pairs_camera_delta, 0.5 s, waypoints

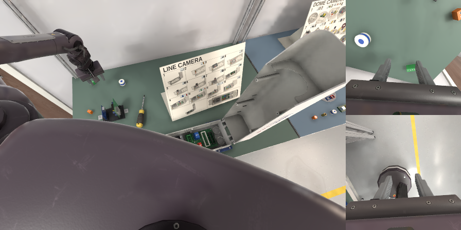R 526 399 428, 0 41 91, 18 90 -40, 50. L -410 -186 811, -12 27 96, -84 49 -25, 54. Base. Head 20 66. Camera 1607, 0 -41 -91

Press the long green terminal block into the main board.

R: position x=+0 y=+0 z=+0 | L: position x=-72 y=-34 z=+30 rotation rx=+1.7 ry=-5.8 rz=-14.5 | base forward=+0 left=+0 turn_left=+0.0
